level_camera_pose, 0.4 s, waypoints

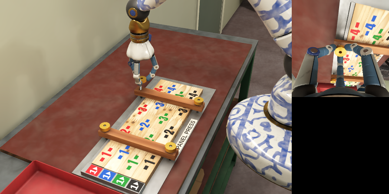R -34 622 988, 1 100 0, 68 -1 -73, 26, tips 0 -21 146, 18 10 146, -19 10 146. Base. Camera 722, -2 58 81, 100 3 0
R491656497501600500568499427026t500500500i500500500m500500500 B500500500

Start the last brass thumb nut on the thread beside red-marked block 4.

R490658496500600500571500430011t500508497i490494495m510495495
